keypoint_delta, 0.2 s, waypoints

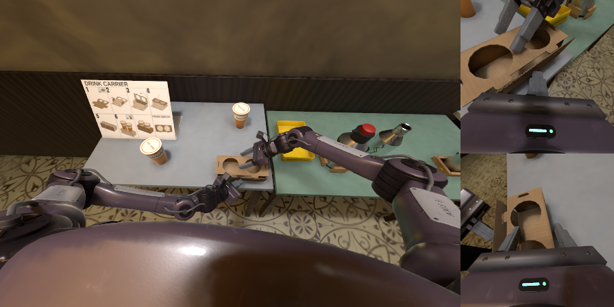R 58 640 372, -78 63 -1, 14 18 97, 70. L 43 664 270, 61 58 55, 67 0 -74, 0. Base. Camera 710, 0 84 54, 100 0 0

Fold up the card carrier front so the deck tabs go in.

R500504499502504504501500496 L502500514503500497497500504 B500500500
